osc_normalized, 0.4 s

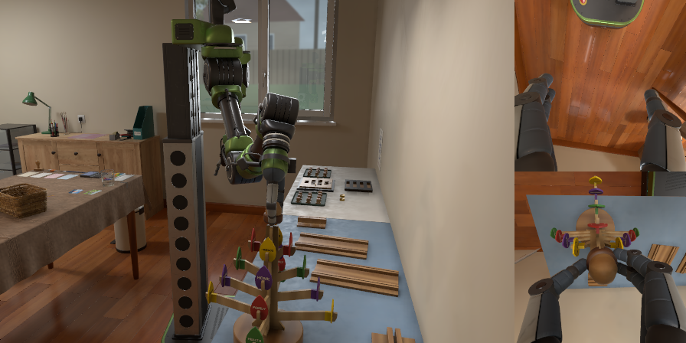R 267 -788 1100, -3 4 -100, 8 100 4, 34, tips 0 -25 144, 12 26 146, -12 27 146. L 17 421 887, 0 0 -100, -100 0 0, 126, tips 0 75 145, 12 -74 147, -12 -74 147. Base. Camera 273 -1616 1404, -5 97 -24, 100 5 0

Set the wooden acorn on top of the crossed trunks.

[-0.005, -0.011, -0.068, 0.004, -0.001, -0.016, 0.69, 0.000, 0.000, 0.000, 0.000, 0.000, 0.000, 0.000, 0.000, 0.000, 0.000, 0.000, 0.000, 0.000, 0.000, 0.000, -1.00, 0.000, 0.000, 0.000, 0.000, 0.000, 0.000, 0.000, 0.000, 0.000, 0.000, 0.000, 0.000]
